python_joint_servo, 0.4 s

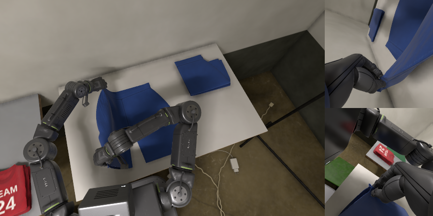R joints 102 30 -69 133 106 -66 23, 266 36 244, -7 1 -100, 5 100 1, 0, tips 13 30 104, 18 42 105, 3 44 107, -11 38 102, -24 40 92. L joints 96 15 -96 56 110 -45 -58, 696 1 150, 47 3 -88, -10 100 -1, 0, tips 13 -33 104, 17 -46 105, 3 -42 106, -11 -39 103, -23 -39 91. Torso joints 619. Base. Camera 94 -148 1080, 38 -13 -92, -30 -95 1
right.servo_j([1.779, 0.522, -1.206, 2.313, 1.856, -1.146, 0.394])
right.gripper.move(0.000)
right.move_thumb(0.013, 0.030, 0.104)
right.move_index(0.018, 0.042, 0.105)
right.move_middle(0.003, 0.044, 0.107)
right.move_ring(-0.011, 0.038, 0.102)
right.move_little(-0.024, 0.040, 0.092)
left.servo_j([1.684, 0.259, -1.677, 0.977, 1.917, -0.791, -1.014])
left.gripper.move(0.000)
left.move_thumb(0.013, -0.033, 0.104)
left.move_index(0.017, -0.046, 0.105)
left.move_middle(0.003, -0.042, 0.106)
left.move_ring(-0.011, -0.039, 0.103)
left.move_little(-0.023, -0.039, 0.091)
torso.move(0.619)
base.move(0.000, 0.000, 0.000)

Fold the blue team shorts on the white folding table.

right.servo_j([1.770, 0.722, -1.107, 2.354, 2.032, -1.219, 0.255])
right.move_thumb(0.020, 0.072, 0.075)
right.move_index(0.014, 0.016, 0.089)
right.move_middle(0.005, 0.027, 0.097)
right.move_little(-0.023, 0.040, 0.092)
left.servo_j([1.703, 0.172, -1.682, 0.924, 1.886, -0.780, -0.967])
left.move_thumb(0.020, -0.075, 0.074)
left.move_index(0.016, -0.021, 0.091)
left.move_middle(0.005, -0.027, 0.097)
left.move_ring(-0.010, -0.039, 0.103)
left.move_little(-0.024, -0.039, 0.091)
